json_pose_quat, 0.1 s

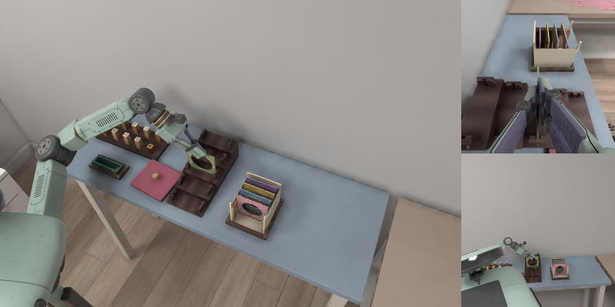R 595 -425 1045, -30 -71 -64, -92 39 0, 3. Base. Camera -169 -607 1996, 62 7 -78, 6 -100 -4
{"arm": {"position": [0.595, -0.425, 1.045], "rotation": [0.353, 0.502, -0.754, 0.235], "gripper": 0.003}, "base": [0.000, 0.000, 0.000]}

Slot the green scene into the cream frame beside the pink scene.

{"arm": {"position": [0.595, -0.425, 1.050], "rotation": [0.352, 0.502, -0.755, 0.234], "gripper": 0.000}}
